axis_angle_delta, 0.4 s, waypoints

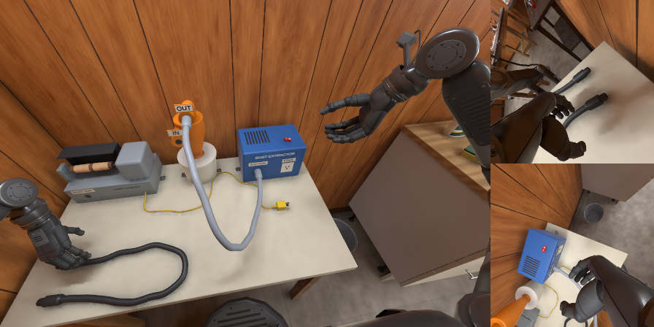R 449 -287 1192, 37 81 -45, 3 -50 -87, 46, tips 15 16 124, 21 77 125, 4 78 125, -13 78 122, -28 80 109. L 360 441 890, 31 -18 -93, 95 15 28, 60, tips 15 -10 124, 21 -84 125, 4 -85 125, -12 -85 122, -28 -87 109. Base. Head -9 46. Camera 72 -12 1463, 68 -11 -72, -16 -99 0

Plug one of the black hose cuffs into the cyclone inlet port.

right position: 0.0 0.0 0.0; rotation: 0.93 -0.37 0.06 0.1; gripper: 4.6; thumb: 0.0 -0.1 0.0; index: 0.0 0.0 0.0; middle: 0.0 0.0 0.0; ring: 0.0 0.1 0.0; little: 0.0 0.0 0.0
left position: -3.0 3.8 0.0; rotation: 0.86 0.43 -0.28 24.4; thumb: 0.0 0.0 0.0; index: 0.0 0.1 0.0; ring: 0.0 0.0 0.0
